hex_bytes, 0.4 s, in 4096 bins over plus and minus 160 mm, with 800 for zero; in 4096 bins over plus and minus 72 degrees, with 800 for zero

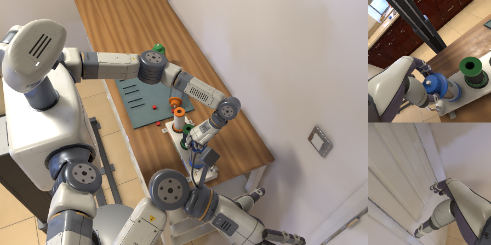R 184 603 217, 81 48 33, 43 -12 -90, 96, tips 15 -12 123, 21 106 124, 4 106 125, -13 107 122, -28 104 102. L 66 1083 687, 0 100 0, 93 0 37, 48, tips 15 -15 124, 24 -78 126, 6 -79 125, -10 -41 64, -21 -39 58. Base. Camera 1269, 1 81 59, 100 -1 0

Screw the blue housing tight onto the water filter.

8008008008008008000008008008008008008008008008008008008008008008008067FC8058027FF3627EE80080080080080080080080080080180C80C7F5800810800800800
